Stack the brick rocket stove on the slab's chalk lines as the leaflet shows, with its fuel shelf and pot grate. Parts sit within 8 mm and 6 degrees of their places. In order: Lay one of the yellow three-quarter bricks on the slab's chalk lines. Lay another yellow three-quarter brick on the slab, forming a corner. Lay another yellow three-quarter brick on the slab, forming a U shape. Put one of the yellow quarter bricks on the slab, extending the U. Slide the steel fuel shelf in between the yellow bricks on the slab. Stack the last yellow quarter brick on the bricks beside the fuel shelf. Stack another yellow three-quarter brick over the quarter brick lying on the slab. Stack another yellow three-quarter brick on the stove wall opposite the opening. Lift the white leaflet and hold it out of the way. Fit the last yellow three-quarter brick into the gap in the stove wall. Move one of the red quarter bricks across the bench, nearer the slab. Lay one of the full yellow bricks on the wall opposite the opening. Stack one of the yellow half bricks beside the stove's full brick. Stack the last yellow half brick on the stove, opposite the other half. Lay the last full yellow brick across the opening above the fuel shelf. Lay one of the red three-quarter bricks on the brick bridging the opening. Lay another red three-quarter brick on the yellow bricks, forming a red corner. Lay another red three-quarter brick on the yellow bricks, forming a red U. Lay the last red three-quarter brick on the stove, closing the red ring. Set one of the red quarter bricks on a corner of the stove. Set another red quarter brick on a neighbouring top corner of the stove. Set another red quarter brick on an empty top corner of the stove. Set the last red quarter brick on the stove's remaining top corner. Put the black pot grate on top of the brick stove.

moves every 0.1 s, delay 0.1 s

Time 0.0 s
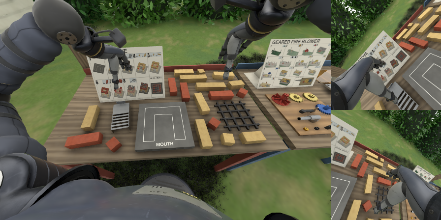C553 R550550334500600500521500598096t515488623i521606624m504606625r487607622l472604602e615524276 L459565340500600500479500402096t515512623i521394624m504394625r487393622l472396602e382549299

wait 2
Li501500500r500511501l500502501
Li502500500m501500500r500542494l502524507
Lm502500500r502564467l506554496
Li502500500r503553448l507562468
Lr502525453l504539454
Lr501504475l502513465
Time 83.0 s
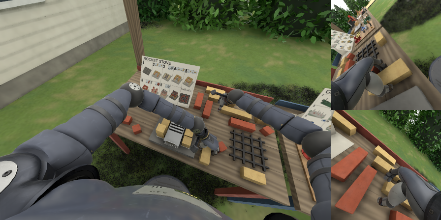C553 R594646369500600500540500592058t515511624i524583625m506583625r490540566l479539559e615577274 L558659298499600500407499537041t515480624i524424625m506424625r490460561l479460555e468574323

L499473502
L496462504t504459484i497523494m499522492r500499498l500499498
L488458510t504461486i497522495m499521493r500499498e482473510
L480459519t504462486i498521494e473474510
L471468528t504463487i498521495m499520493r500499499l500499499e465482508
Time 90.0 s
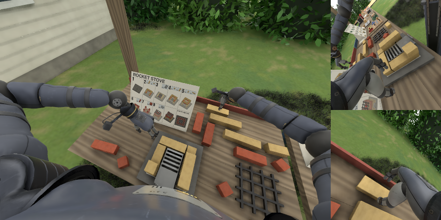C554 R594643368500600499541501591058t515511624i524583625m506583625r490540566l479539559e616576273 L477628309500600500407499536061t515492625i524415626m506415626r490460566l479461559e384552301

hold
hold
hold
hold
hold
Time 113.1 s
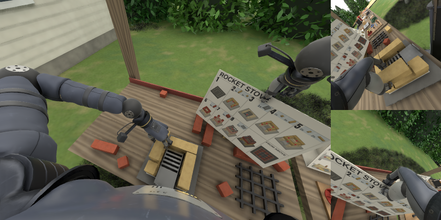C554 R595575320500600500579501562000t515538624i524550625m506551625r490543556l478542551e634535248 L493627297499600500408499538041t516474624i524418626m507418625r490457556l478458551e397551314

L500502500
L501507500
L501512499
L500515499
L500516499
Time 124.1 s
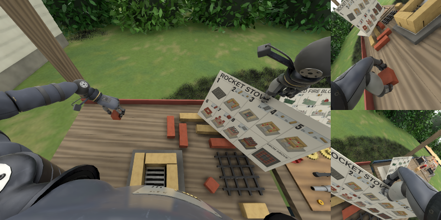C554 R595575320500600499579501562000t515539623i523552626m505552625r490543556l478542551e634535248 L427635340499600501400499507041t515481624i524424625m507424625r490458557l478459551e371554281

L496507433
Rm500490494 L496512435
L496514443t504459484m499523492r500499500e494491462
L497514454e497494471
L498511469
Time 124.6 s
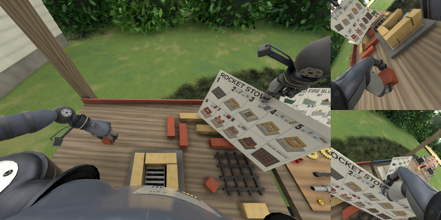C553 R595575320500600500579500562000t515539623i523551626m505551625r490543556l478542551e634535249 L424640305499600501400499507041t515481624i524424625m507424625r490458556l478458551e364549255

L498507481
L499503491
Li498522495
hold
hold
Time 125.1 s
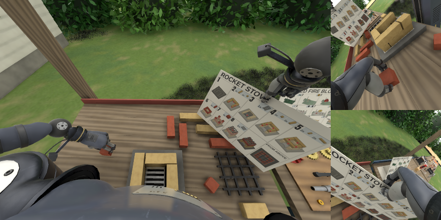C554 R595575320500600500579500562000t515539623i523551626m505551625r490543556l478542551e634535248 L423644295500600500400500507041t515481624i524424625m507424625r490457556l478458551e364547249

L500504500
L500510500t505460485i498521495m499522493
L500515500
L500518500
L499519500
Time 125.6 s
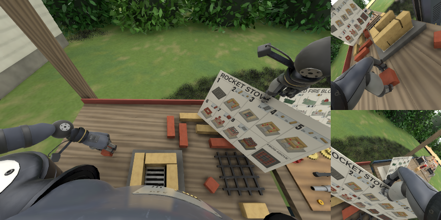C554 R595575320500600500579500562000t515539623i523551626m505551625r490543556l478542551e634535249 L423648295500600500400500507042t515481624i524424625m507424625r490457556l478458551e364548252

L500517500t504461486
L500513500m498521493
L500509499t503470491i498516497m499516495
L500505499t501489498i499505499m500506499
L500502499t500501500i500499500m501499500
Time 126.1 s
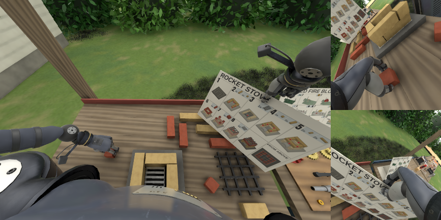C554 R595575320500600500579500562000t515539623i523551626m505551625r490543556l478542551e634535248 L423657295500600500400500507042t515481624i524424625m506424625r490457556l478458551e365551259

Lt500502500i501498500m500498500
L499502500t500502500i501496500m500496500
Lt500503500i500496500m500495500
Lt500511499i500490500m500490500r500502503l500502504
Rt500519492m500491496 Lt500508500i500493500m500493500r500503504l500501503
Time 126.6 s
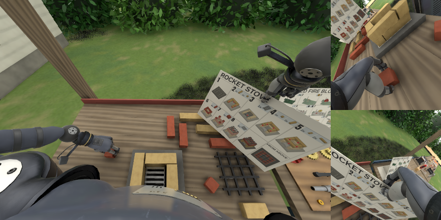C554 R595575320500600500579500562000t515539623i523551626m505551625r490543556l478542551e634535248 L423657295500600500400500507049t515485624i524420625m507421625r490457556l478458551e365551260

Lt500505500i500497500m499497500r500501505l501502506
R499499500 L500499499r500501503
R494497501500499500500 L500494500t500499500r500500502l500500503
R486494502500498500500 L500489500r500500502l500500502
R474492503500496500500 L500483500t500499500r500500502l500500502
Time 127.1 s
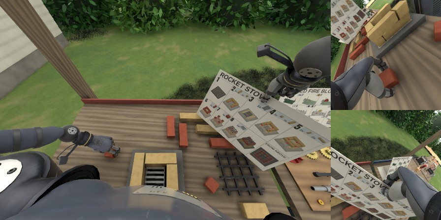C554 R594575321500600500578501562000t514539623i523551626m505551625r490543556l478542551e633534249 L423656295499600500400499507063t515492624i524415625m506415625r490460562l478461557e364551259

R463490505500494500500 L499479499r500500502
R450489508500493500500 L499478500r500500502
R441490510500492500500e471479541 L500480500r500500502l501500501
R437492511500491500500e464471539 L500487500r500500502
R436493511500491500500e460473538 L499494500
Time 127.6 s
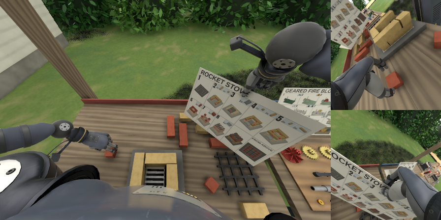C553 R572570324500600500571500571000t514539623i523551626m505551625r490543556l478542551e624527266 L423645295499600500400499507062t515492624i524415625m506415625r490459565l478461559e364547251

R435495510500490501500e458483538
R436497510500490501500e456489536
R437500510500491500500e453492534
R437501510500491501500e450495530
R436502510500490501500e450498526
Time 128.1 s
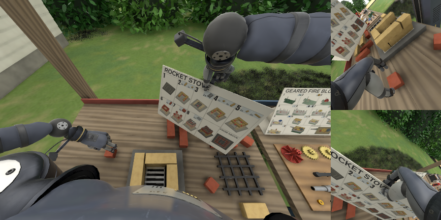C554 R536569330500600499557500582000t514539623i523551626m505551625r490543556l478542551e599518286 L423644295499600500400499507062t515492624i524415625m506415625r490460566l479461560e364547250

R436503510500490500500e448500523
R438506509501491500500e448502519
R440510509501491501500t499519492m501490494e450506515
R449510509500492501500e457510512
R459509507500494501500e466514510
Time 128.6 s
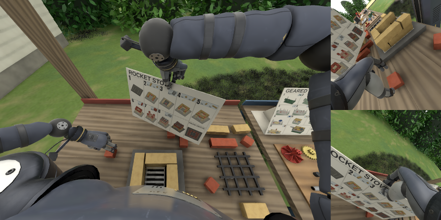C554 R501572336500600499541501591000t514539623i523551626m506551625r490543556l478542551e570518299 L423644295500600500400500507062t515492624i524415625m506415625r490459566l479461560e364547249

R472507504501496501500m498493496
R484504503501497500500
R494501502
Rt500519492m497490494
R501499499
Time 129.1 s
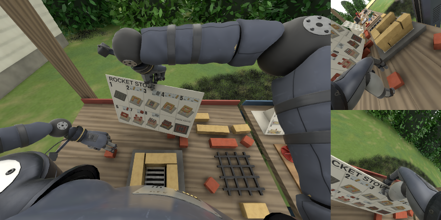C554 R487576338501600499534500594000t513539623i523550625m508552625r490543556l478542551e558523302 L423644295500600500400500507062t515492624i524415625m506415625r490459566l479461560e364547249

hold
Rt502519493i499492497m500489494
hold
B500500504
B500500516
